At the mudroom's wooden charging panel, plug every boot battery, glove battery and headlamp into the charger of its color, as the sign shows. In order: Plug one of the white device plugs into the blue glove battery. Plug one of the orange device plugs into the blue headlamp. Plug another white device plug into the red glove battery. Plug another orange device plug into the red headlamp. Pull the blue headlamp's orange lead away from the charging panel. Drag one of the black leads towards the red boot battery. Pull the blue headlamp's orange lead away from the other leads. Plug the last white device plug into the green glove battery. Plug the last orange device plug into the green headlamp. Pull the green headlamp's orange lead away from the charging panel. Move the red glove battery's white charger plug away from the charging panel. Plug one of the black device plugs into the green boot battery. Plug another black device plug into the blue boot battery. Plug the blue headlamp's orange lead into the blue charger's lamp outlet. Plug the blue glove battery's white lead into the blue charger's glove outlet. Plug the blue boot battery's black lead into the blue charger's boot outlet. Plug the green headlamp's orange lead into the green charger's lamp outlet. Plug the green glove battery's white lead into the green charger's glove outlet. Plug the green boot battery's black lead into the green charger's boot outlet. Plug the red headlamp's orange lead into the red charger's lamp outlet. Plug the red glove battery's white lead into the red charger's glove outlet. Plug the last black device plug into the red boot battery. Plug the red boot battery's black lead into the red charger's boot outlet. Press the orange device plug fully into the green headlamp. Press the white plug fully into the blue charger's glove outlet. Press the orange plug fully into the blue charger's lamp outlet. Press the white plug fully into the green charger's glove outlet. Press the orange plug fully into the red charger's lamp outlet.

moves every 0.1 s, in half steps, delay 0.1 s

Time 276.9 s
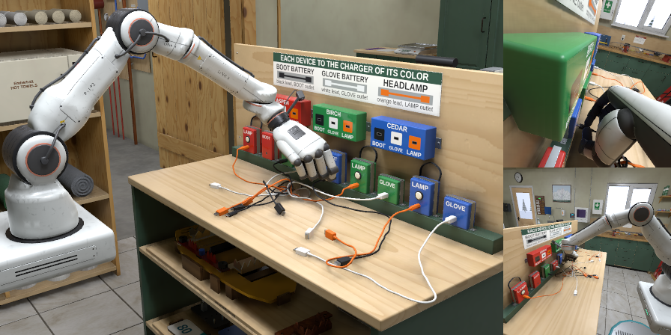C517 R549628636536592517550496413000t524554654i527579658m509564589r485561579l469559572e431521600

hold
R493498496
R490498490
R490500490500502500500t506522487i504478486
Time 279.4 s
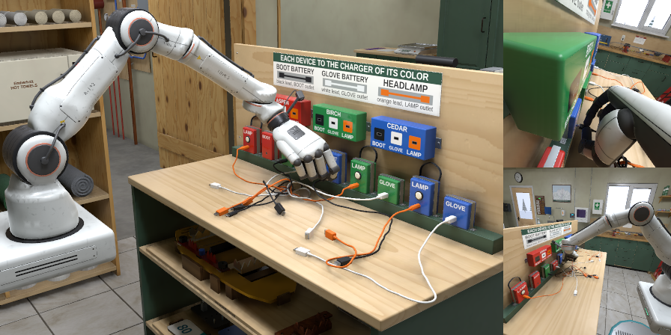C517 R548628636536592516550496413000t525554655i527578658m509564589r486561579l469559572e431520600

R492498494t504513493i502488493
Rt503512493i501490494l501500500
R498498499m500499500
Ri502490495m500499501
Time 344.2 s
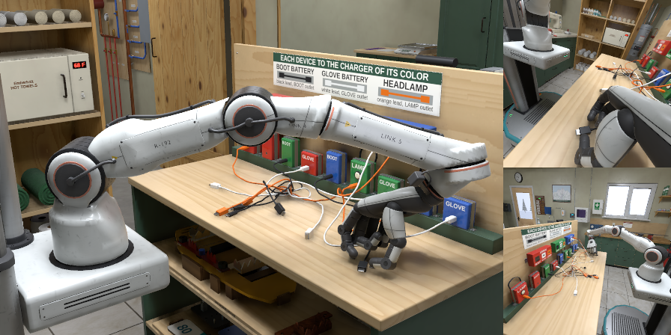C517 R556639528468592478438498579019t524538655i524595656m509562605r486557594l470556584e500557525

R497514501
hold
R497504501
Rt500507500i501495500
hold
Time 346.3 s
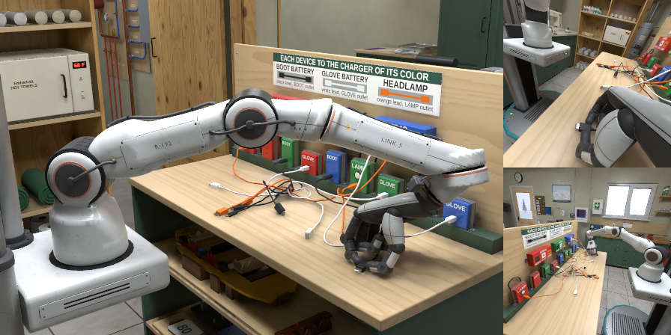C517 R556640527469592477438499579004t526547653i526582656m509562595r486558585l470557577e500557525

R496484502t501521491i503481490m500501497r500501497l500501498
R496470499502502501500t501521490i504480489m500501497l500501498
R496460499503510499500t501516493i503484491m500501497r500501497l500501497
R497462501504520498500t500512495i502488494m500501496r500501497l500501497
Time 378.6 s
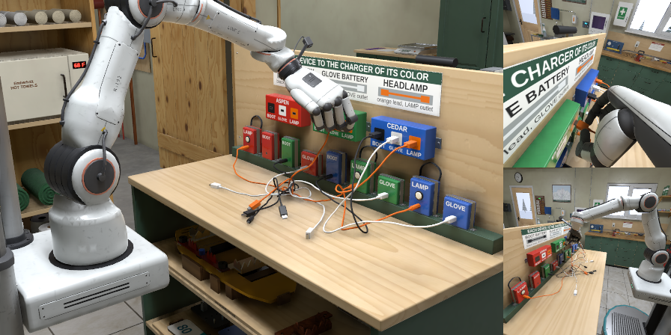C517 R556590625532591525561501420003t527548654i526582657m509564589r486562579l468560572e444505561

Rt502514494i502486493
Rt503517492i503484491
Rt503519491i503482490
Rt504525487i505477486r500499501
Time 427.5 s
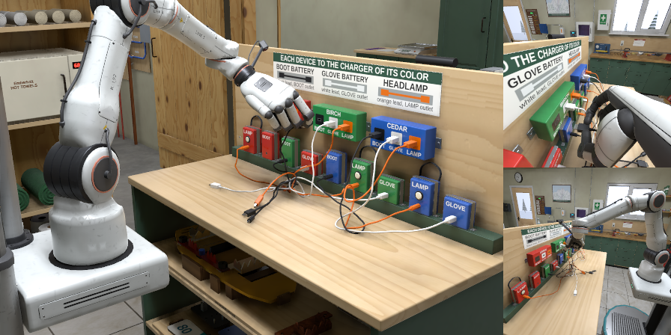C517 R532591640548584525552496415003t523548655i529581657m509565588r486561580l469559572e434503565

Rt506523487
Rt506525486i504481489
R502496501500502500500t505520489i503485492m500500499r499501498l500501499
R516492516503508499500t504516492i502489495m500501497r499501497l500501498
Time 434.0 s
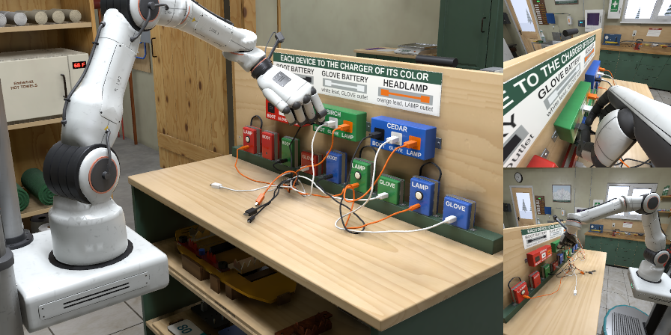C517 R541589649541584535556507418002t526549655i526582658m509564589r486561579l469560572e439506568

R507498507503508502500
R509498508
R510500509502502501500
R513498509
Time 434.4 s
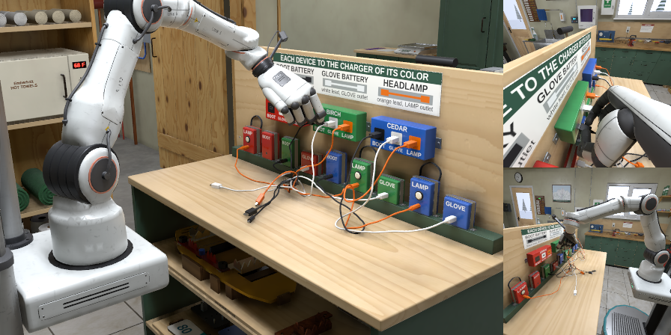C517 R542589650541584534552509415002t523549655i525582658m509564589r486561579l469560572e440507570

R514500507
R511502505
R509502504
hold
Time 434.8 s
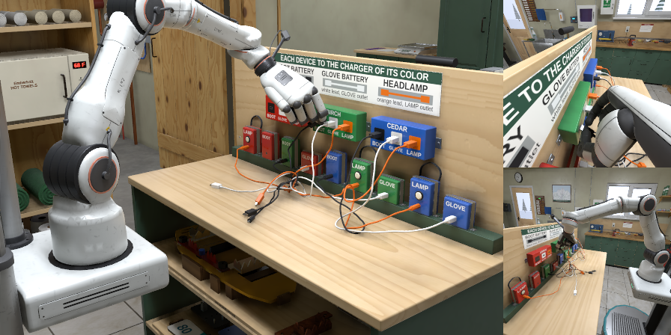C517 R543589650541585534552509415002t524549655i525582658m509564589r486561579l469560572e441508571

hold
R503502499
R498502496t503528482i506473481
R493504493t503527483i506474482
R485504487
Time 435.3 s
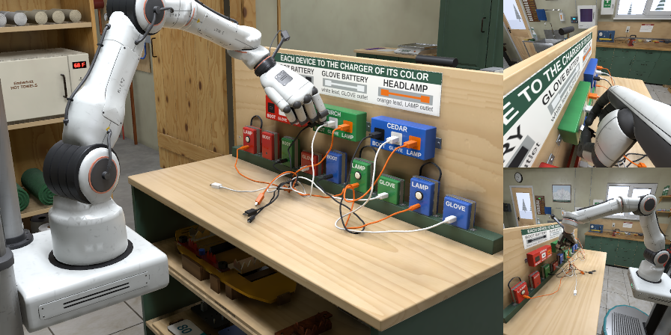C517 R543589650541584534552509415002t524549655i526582658m509564589r486561579l469560572e440508570

R476506479t503526484i505475483
R472506474
R481502482t503525485i505475484
R493500493t504524486i504477485m500500499
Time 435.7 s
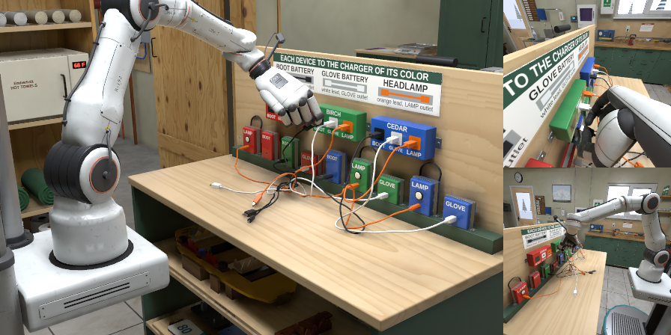C517 R538591647541584535552509415002t523549655i526582658m509564589r486561579l469560572e437505566

R499500497t505521488i504479487
Rt505516491i503483490m500501498r500501498l500501499
Rt504512493i502487492m500501498
Rt503511494i502489493m500500499r500501499
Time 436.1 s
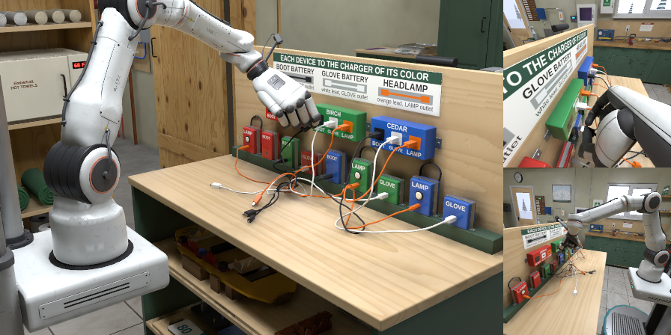C517 R538591646541584535552509415003t522549654i527582658m509565588r486562578l468560571e438505566

Rm500499501l501499501
hold
R490500491498502499500r500499501
R472504477496502499500
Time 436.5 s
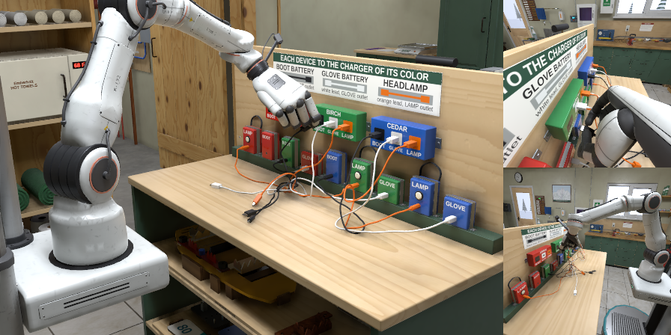C517 R538591646541584534552509415003t523549654i525582657m509564588r486562578l469560571e437505566

R455510460493502500500
R440520443492508502500t503513494i503487493m500500501
R438534431492516502500t503515493i503485492
R447548428493522503500t503518491i503483490
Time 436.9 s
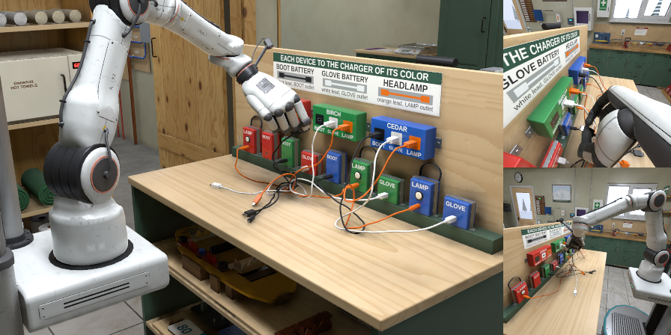C517 R527595637542586528548505413003t524549654i526582657m509564589r486561579l469560572e432501561

R458558426492528504500t503520490i503480488
R470560427490534508500t504522488i505478486
R483560433492536509500t504524487i503476485
R493560435494538506500i501476484
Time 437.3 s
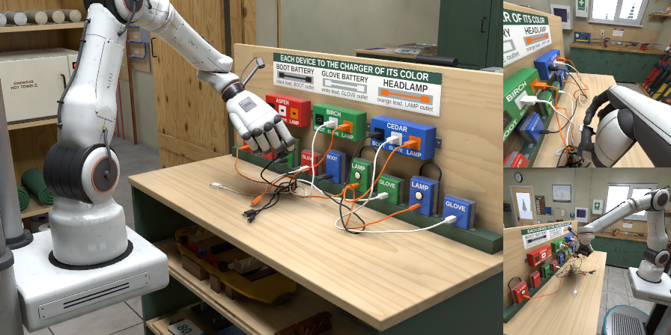C517 R519607621544588514529501404002t524549654i528582658m509564589r486561579l469560572e433502563

R502558436496538502500
R508554438499538502500
R514550444499538502500
R519548447499538502500
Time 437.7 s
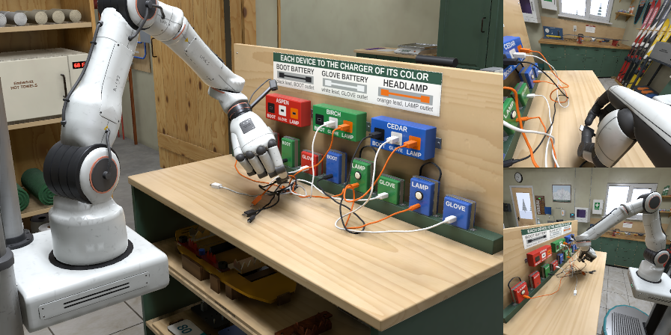C517 R520619607545589501501500400002t524549654i526582658m509564589r486561579l469560572e440507569

R525548449499538502500
R526548450499536502500
R527546456497532501500
R522546464497526501500
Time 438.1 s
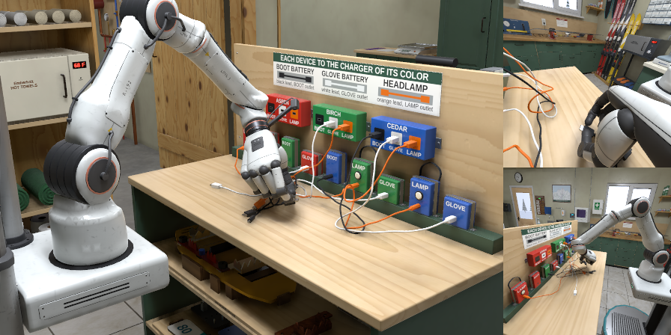C517 R525630596543589487473499404002t524549654i526582658m509564589r486561579l469560572e451514574

R516534477500516500500
R506516487500508500500
R501502496
Rt504523488i505476484
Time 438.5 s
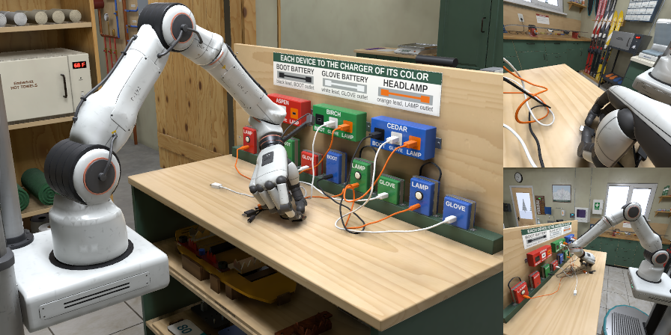C517 R528636591541589481462498407002t524549654i526582658m509564589r486561579l469560572e455518575

Rt503519491i503480487m500500498r499501499l500500499
Rt502514493i503484490m500501497r499502498l500501498
Rt501510495i499488492m500501498l500501499
Rm500500501r500500499
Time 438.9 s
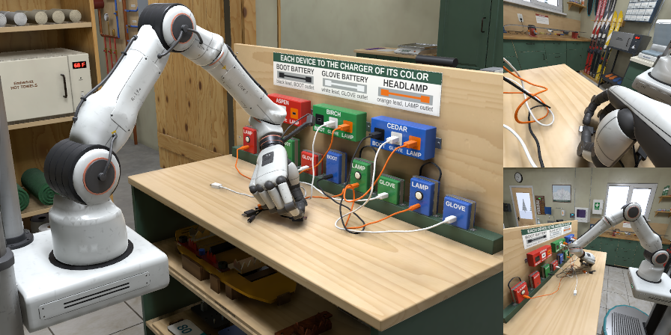C517 R528636592541589481463498407002t523549654i529581658m509565587r485562578l468560570e455518575

Rt503511495i501489493r500499501l501499501
hold
R499500497t502510495i502492495
R499508497t501508496i501493496l501500501
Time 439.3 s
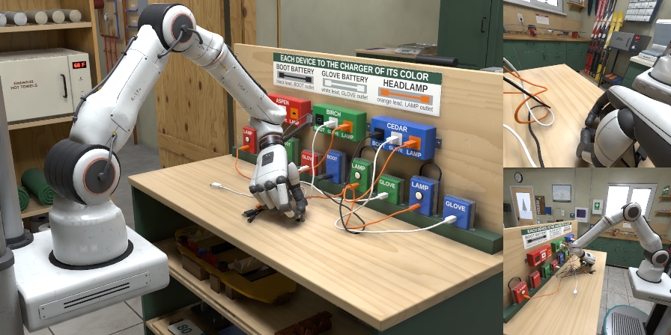C517 R528636592541589481463498407003t525548655i526581657m509564588r486561579l468559571e455518575

R498514499i501495497m500500501
R498512499t500507497
Rt500504498i501496498
R499504497t500501500i500499500m500500499l500500499
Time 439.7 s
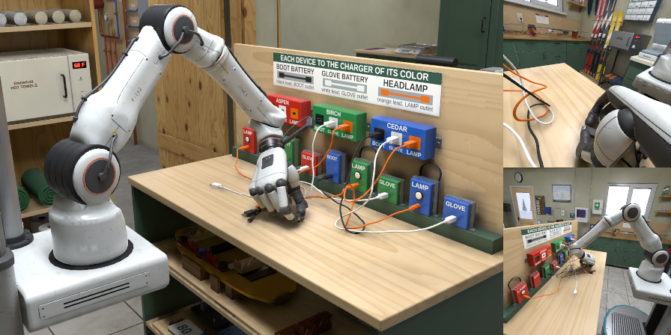C517 R528638592541589481463498407004t526548654i526581656m509565589r486561579l468560572e456519576

Rt500499500i500501500l500500499
Rt500498500l500499500
Rt500497500i500503501l500500501
Rt500497500
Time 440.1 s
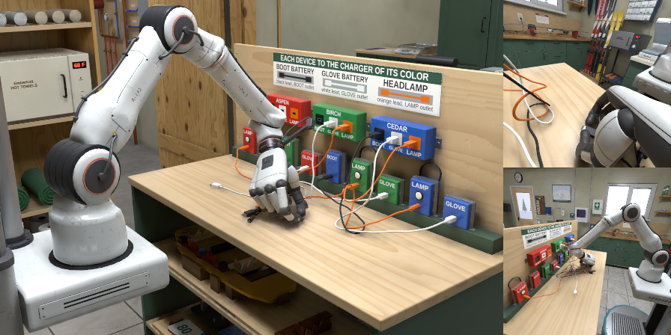C517 R528639592541589481463498407006t526546654i526582656m509564588r486561579l468559571e456519576

Rt499495500i499507500m500499505r500498503l501498503
Rt499497500m500499508r500498505l502497504
Rt499500500i499503500m500499508r500497510l502497508
Rt499502500m499500509l501500506
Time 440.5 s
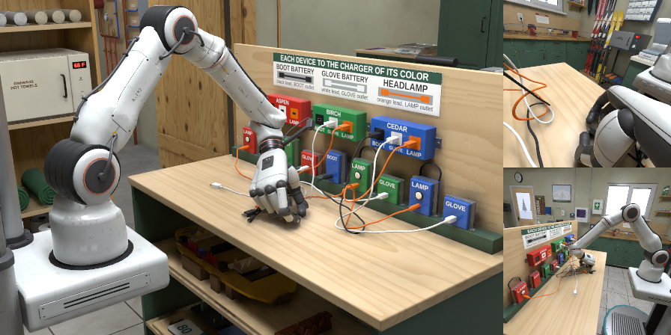C517 R528639592541589481463498407013t526542654i525589656m509563594r486559583l469556575e456519576

R498500499m499499508r500500505l501500503
R493504500m500500503r500500503l501500502
R489506502m500500503r500500503l501500502
R493504500m500500503r500500503l500500502
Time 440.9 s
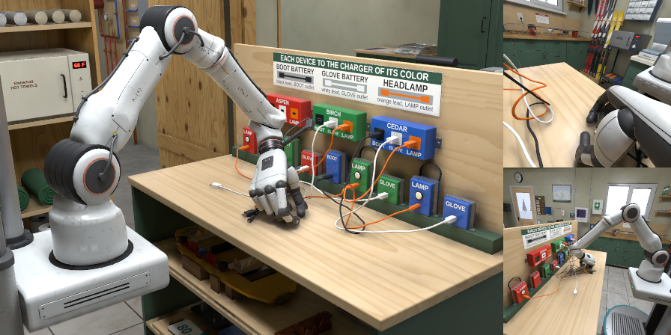C517 R527640592541589481463498407011t525544654i525589657m509562602r486558591l469556581e456519577

Rr500499502l500500503
Rm500500502r500499502
Rt499500501
R498494499t498496501i499504500
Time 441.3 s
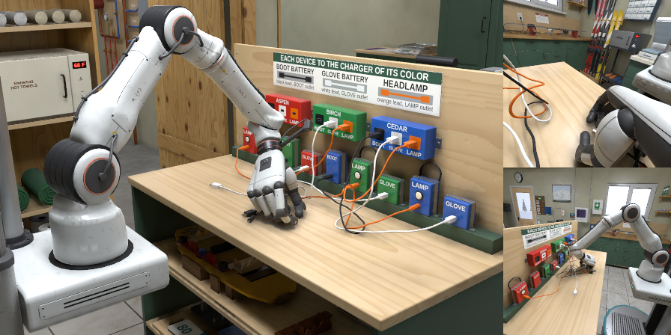C517 R527640592541589482463498407010t525544654i525589657m509562605r486557593l469556584e456519577

R496476499i499505500
R485456504502502504500t499497500i500503500
R463448511504506508500
R449456519505510511500t501500500i500499500
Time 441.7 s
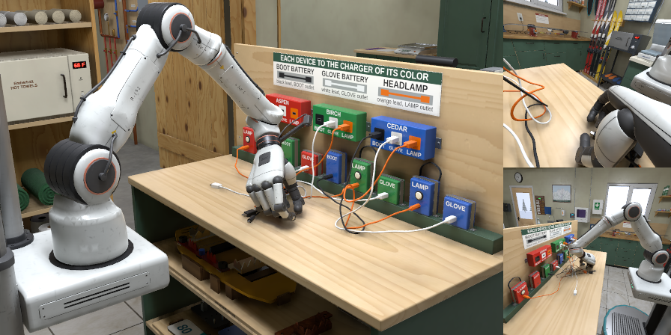C517 R524634593539590482462498408016t524541655i524593657m509562605r486557594l469556584e452515574

R449474519503510509500t501500500
R461488515503506507500
R479496505
hold
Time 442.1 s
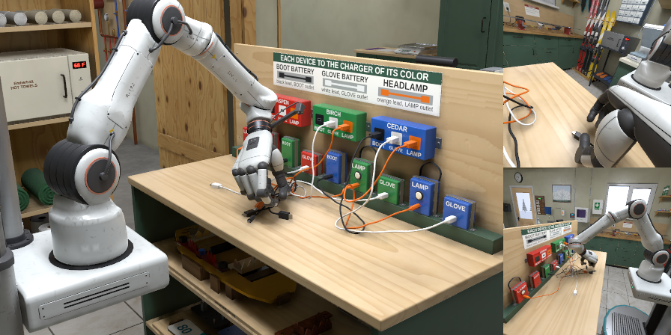C517 R515629597533593483457498410016t524540655i524593657m509562605r486557594l469556584e449513574

hold
hold
R506512502496508495500
R513526506495516489500
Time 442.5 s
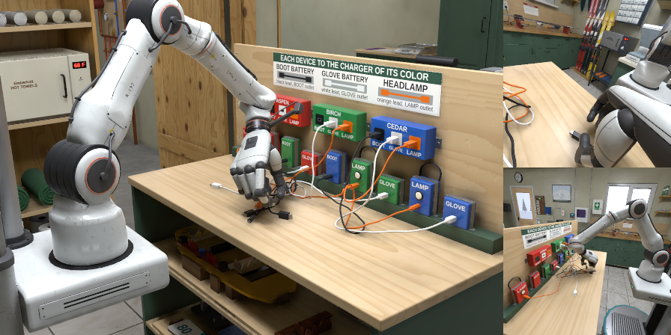C517 R515629597533593482456498410015t524541655i524593657m509562605r486557594l469556584e450514575

R511536505495516489500
R504536501496512492500
R501532498498506496500
R499526497
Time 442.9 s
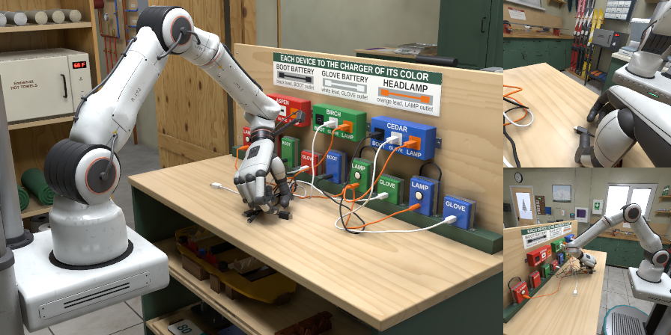C517 R517637598537589474447497415015t524541655i524593657m509562605r486557594l469556584e455521580

R499520497
R499514497
R499510497t499502500i500497500
Rt499504500i500495500
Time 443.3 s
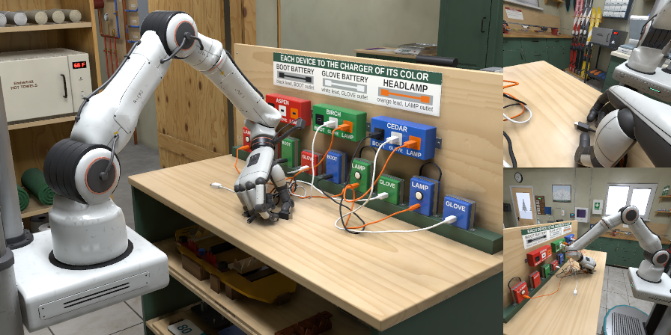C517 R517640598537589475447498415015t525541654i524592656m509562605r486557594l469556584e455522581

hold
Rt499503501i500496501
Rt499502501i501496501
Rt499502501i501496501
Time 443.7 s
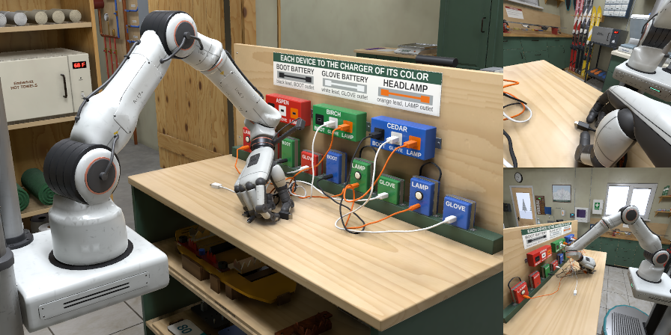C517 R517640598537590475447498415009t526544654i525587656m509562605r486557594l469556584e455522581

Rt498503500i500495500
Rt499504500i500495500
Ri500496501
Rt498504501i500496501
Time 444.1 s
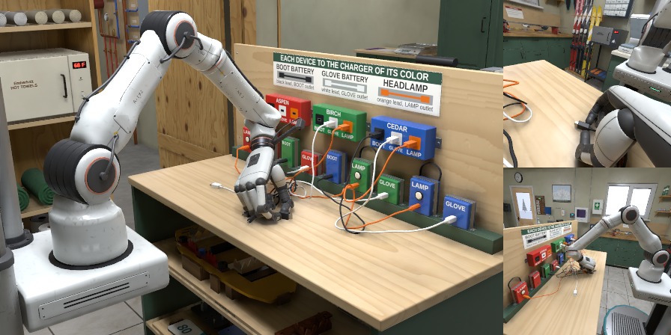C517 R517640598537590475447499415004t526547654i526581656m509562605r486557594l469556584e455522581

Ri500496501
Rt498504501i500495501
Rt499501500i500499499r500500499
Rt499503498i501497497m500500497r500501496l501500497
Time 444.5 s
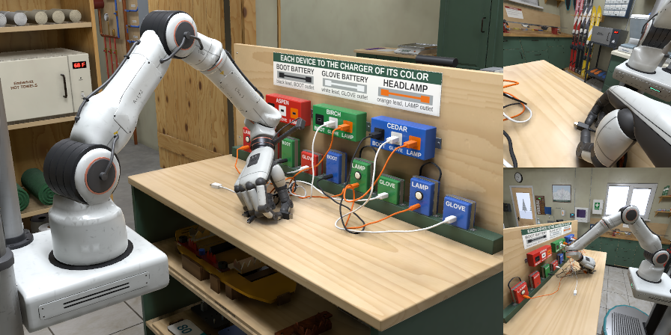C517 R517640598537590475447499415000t526548655i526578657m509562605r486557594l469556584e455522581

Rt499506497i501494496m500499495r500500496l501501496
R498508496t499508498i501493497m500500495r500500496
Rm500500495r500500496l501501496
Rm500500496r500500496
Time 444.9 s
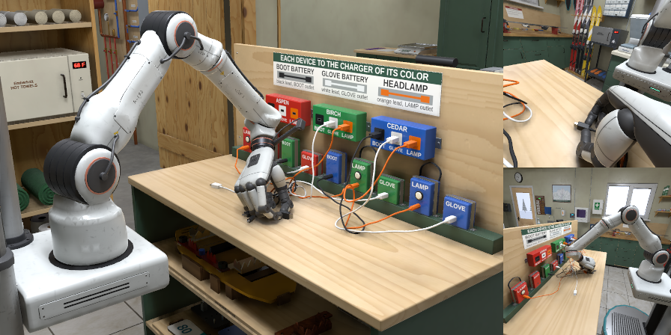C517 R517640598537590475447499415000t526549653i526578656m509562600r486557589l470557580e455522581

Rm500500496r500501496l501501497
Rm500500496r500501496l500501497
Rm500500496r500501496l500501497
R499502494t500509497i502491496m500500496r500501496l500501497
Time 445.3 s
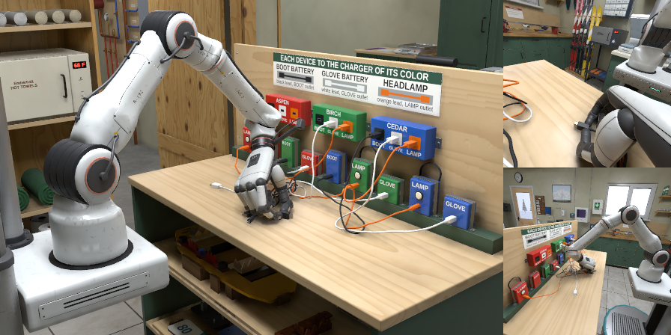C517 R517640598537590475447499415000t526549653i526578656m509562594r486558584l470558576e455522581

R499480494502498501500t501517493i503485491m500501498r499502498
R498454496507496500500t502523489i505479487m500502498r499502499
R497436498517492500500t502524488i505478486r499502499l500500499
R496436499525486502500t502522489i505479487m500501498r500502498
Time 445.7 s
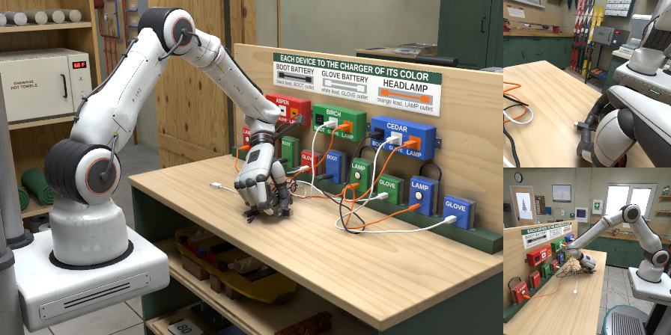C517 R517634598537590480449502414000t525550654i526578656m509563591r486560581l469559574e451515575

R494448501529484503500t502518492i504482490l500500498
R493462507531484504500t502520490i504480488
R492472509531484504500i504481488m500500499r500500499
R491474510531484504500i504480488
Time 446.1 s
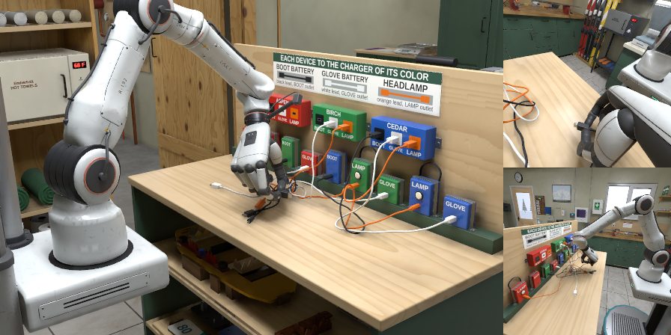C517 R516624601536593505459520411000t525550654i526578657m509564589r486561579l469559572e442504562

R491476510531484504500t502522489i504478486
R491478510531484504500t502523488i504477485
R491478510531484504500
R491476510531484504500l501500501
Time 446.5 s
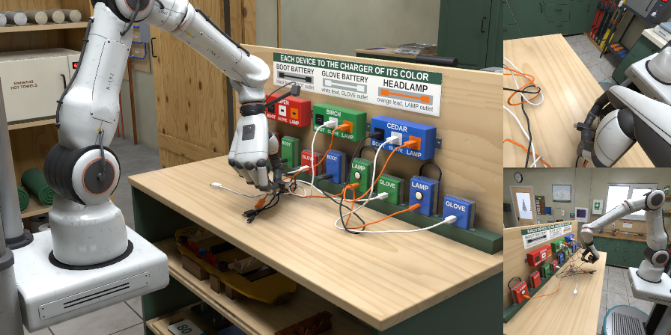C517 R514620605532590530469540414000t525550654i527578657m509564589r486561579l469559572e435499550

R493474510531482504500
R495472511531482504500
R495474514532484502500
R496474517532484502500
